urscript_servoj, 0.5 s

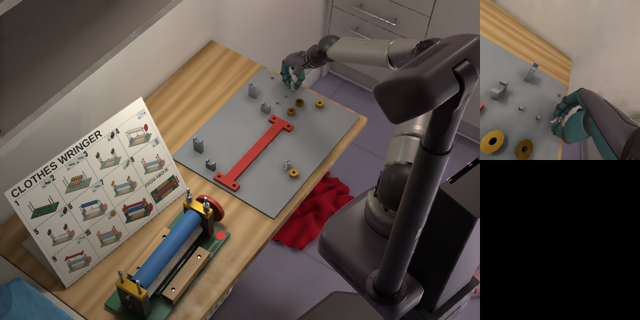R joints 57 76 54 73 -63 24 -1, 664 -232 32, 0 0 -100, 100 9 0, 12, tips 15 32 124, 24 60 125, 7 59 126, -10 40 66, -21 39 60. Torso joints 709. Base. Camera -411 837 1534, 49 -39 -78, -62 -78 0
servoj([0.9948, 1.3293, 0.9426, 1.2826, -1.0945, 0.4237, -0.0155])
rq_move(223)
set_thumb([0.015, 0.032, 0.124])
set_index([0.024, 0.060, 0.125])
set_middle([0.007, 0.059, 0.126])
set_ring([-0.010, 0.040, 0.066])
set_little([-0.021, 0.039, 0.060])
set_torso([0.709])
set_base([0.000, 0.000, 0.0000])

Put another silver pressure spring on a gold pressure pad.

rq_move(255)
set_thumb([0.016, 0.043, 0.121])
set_index([0.023, 0.054, 0.124])
set_middle([0.006, 0.052, 0.123])
set_ring([-0.010, 0.040, 0.064])
set_little([-0.021, 0.039, 0.058])
